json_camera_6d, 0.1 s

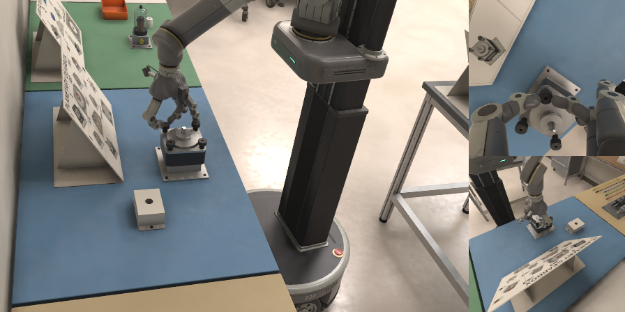R -206 -98 1641, -13 79 60, 68 -37 63, 18, tips 0 -23 159, 30 103 174, 0 18 161, -30 97 175. Base. Camera 1044, 12 -79 -59
{"arm": {"position": [-0.206, -0.098, 1.641], "rotation": [-0.724, -0.484, 0.491, 0.678, -0.370, 0.635], "gripper": 0.018, "thumb": [0.000, -0.023, 0.159], "index": [0.030, 0.103, 0.174], "middle": [0.000, 0.018, 0.161], "ring": [-0.030, 0.097, 0.175]}, "base": [0.000, 0.000, 0.000]}

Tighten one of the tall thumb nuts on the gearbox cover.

{"arm": {"position": [-0.206, -0.097, 1.643], "rotation": [-0.722, -0.486, 0.493, 0.681, -0.370, 0.632], "gripper": 0.018, "thumb": [0.000, -0.025, 0.159], "index": [0.030, 0.104, 0.173], "middle": [0.000, 0.019, 0.161], "ring": [-0.030, 0.098, 0.175]}, "base": [0.000, 0.000, 0.000]}
